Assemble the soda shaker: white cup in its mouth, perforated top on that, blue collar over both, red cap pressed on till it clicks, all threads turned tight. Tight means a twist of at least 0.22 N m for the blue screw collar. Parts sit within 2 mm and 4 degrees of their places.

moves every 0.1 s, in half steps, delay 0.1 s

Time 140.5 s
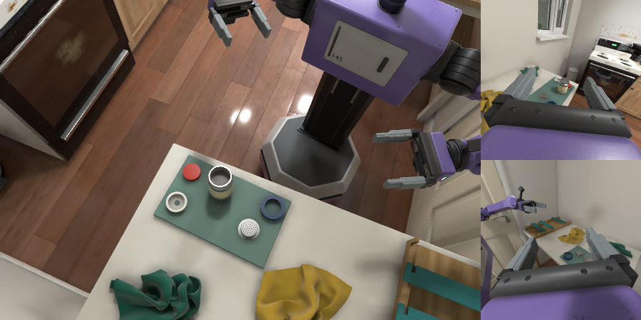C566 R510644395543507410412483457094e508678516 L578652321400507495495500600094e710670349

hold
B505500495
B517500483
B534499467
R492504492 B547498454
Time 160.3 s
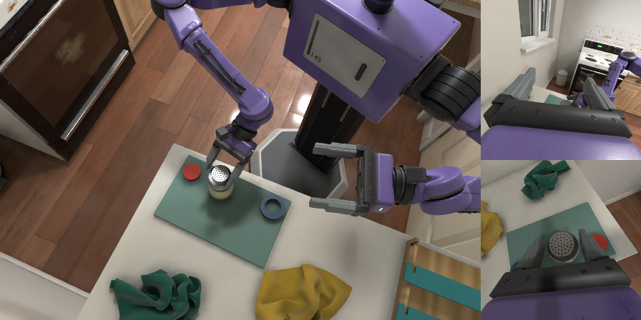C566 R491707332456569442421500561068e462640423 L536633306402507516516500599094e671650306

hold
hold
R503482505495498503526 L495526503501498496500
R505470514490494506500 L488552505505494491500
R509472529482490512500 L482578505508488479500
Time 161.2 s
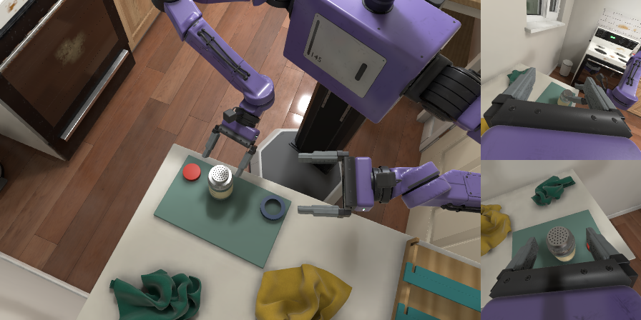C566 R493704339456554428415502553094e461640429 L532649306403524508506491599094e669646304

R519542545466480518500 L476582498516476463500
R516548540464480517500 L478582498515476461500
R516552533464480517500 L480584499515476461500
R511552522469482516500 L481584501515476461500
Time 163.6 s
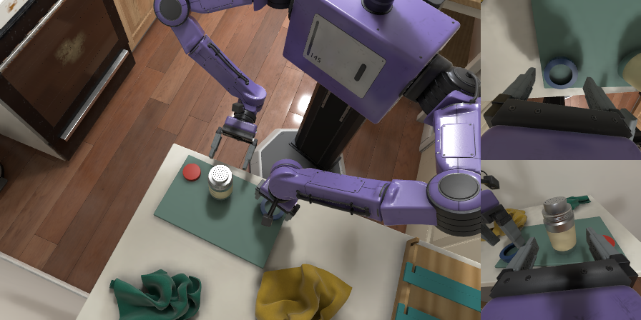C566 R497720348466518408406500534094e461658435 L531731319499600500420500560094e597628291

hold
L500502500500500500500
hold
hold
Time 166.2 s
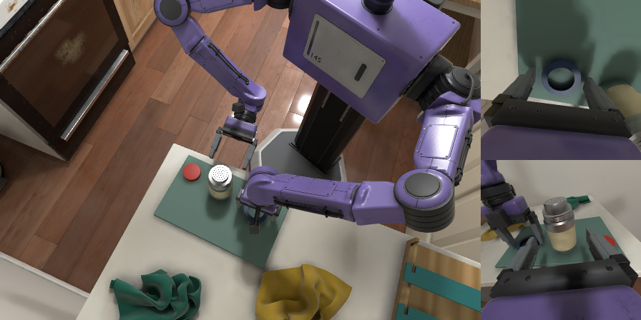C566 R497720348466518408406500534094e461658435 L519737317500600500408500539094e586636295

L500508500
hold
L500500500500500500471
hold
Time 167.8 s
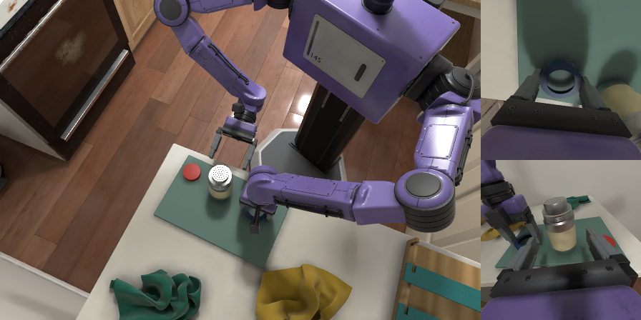C566 R497720347466518408406500534094e461658435 L519734318500600500407500536073e587635295

L482388512500460500500
L470388519501458498500
R499500498 L462392527501456498500
R494506484 L447404533501456498500
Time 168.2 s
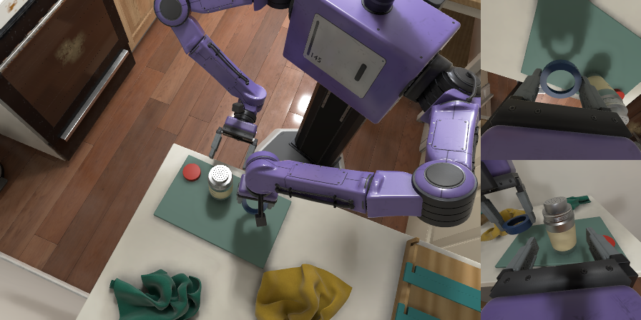C566 R497720348466518408406500534094e461658435 L516716319499600500401499515073e589626295

R488514468 L435416542500456500500
R480524443 L420436549500458500500
R476532427 L411458554499458502500
R474526427 L416486550499464502500
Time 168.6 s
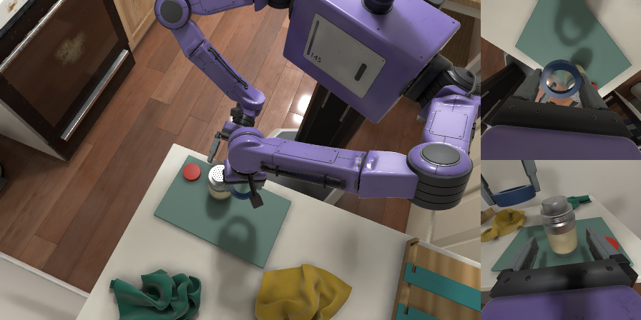C566 R496722343466518408406500534094e461659432 L506701326500600500401500490073e582620301

R479518438 L430508543499472502500
R485508457 L453520529499482502500
R491504473 L474522518
R496502484
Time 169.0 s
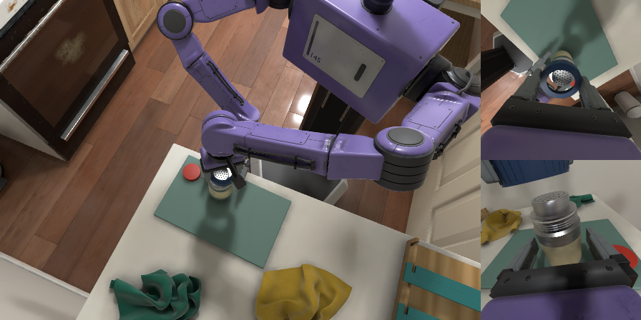C566 R492725332466518408406500535094e463660425 L494701333501600500404500472073e571623310

R498500493 L498508501
hold
R500498500500500500467
hold
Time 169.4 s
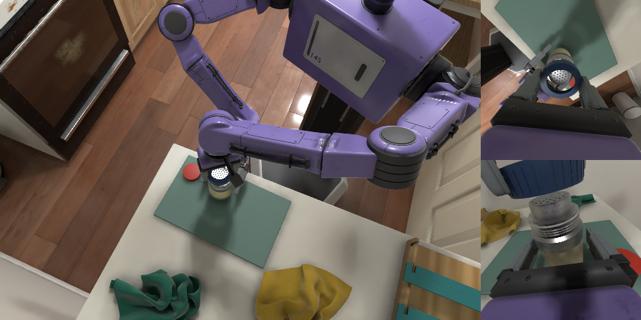C566 R491725330466518408406500534094e464660423 L493702334500600500404500471073e570624310

L500500500
hold
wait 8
L502512501
L503524503e496506501
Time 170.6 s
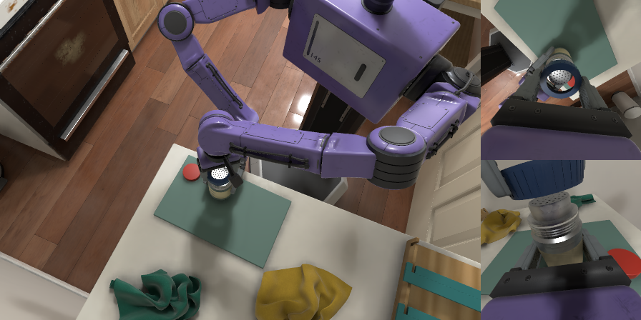C566 R491725330466518408406500535074e464660423 L492703334500600500404500471073e570624310

L503532503e494512500
L503532503e493510502
L502526501
L502520501
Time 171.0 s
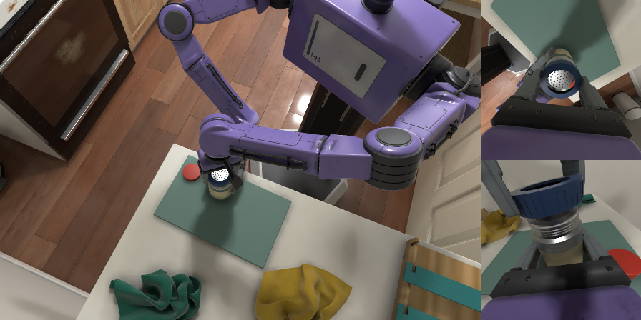C566 R491725330466518408406500535074e464660423 L493707335500600500404500471073e569626311

L500514500
L500512500
L500512500
L502512501
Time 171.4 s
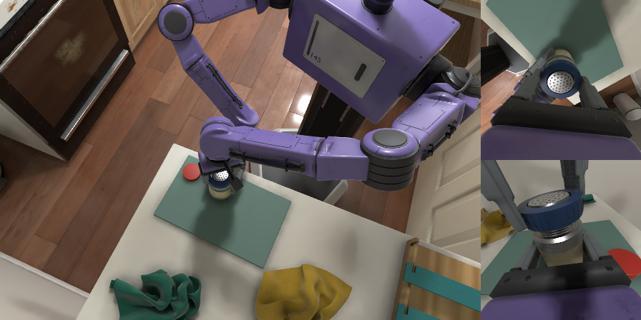C566 R491725330466518408406500535074e464660423 L493710335500600500404500471073e569627311

hold
L502504501
hold
hold
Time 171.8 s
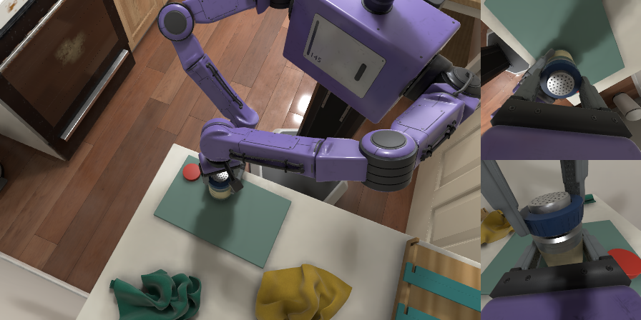C566 R491725330466518408406500534074e464660423 L493711335500600500404500471073e568628311

L500504500500544500500
L500504500501586498500
L500504500501622498500
L499504502501632498500
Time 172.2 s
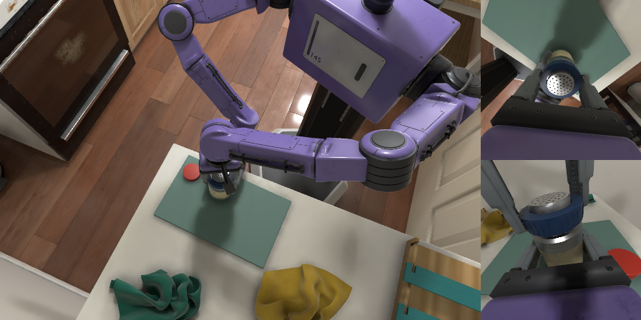C566 R491725330466518408406500535074e464660423 L493711335500600500400500498073e568628311

L499504502500636500500
L499502502498636499500
L499502502498638499500
L499502502499638498500
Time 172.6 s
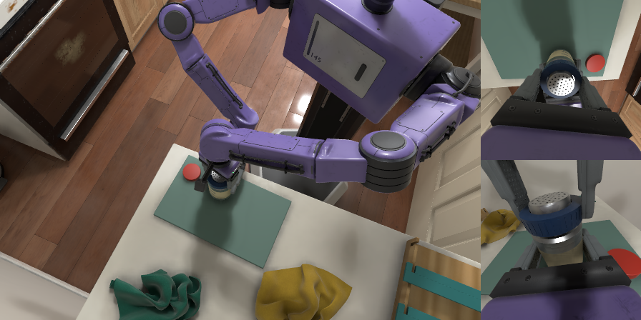C566 R491725330466518408406500535074e464660423 L492711335500600500427499569073e568628310

L499502502499638498500
L502502501499636498500
L502502501498636499500
L502502501498636499500
